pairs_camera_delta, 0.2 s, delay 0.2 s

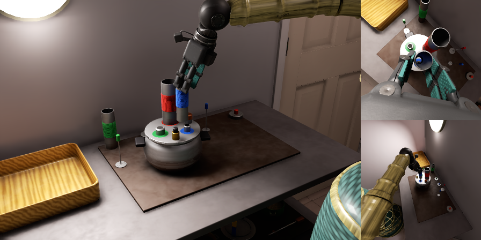R 18 -116 1105, -32 73 60, 53 -39 76, 36. Base. Camera 702, -2 -89 -45

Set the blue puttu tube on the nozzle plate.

position x=+14 y=+4 z=+1 rotation rx=-0.1 ry=+0.0 rz=-0.5 grip=-14
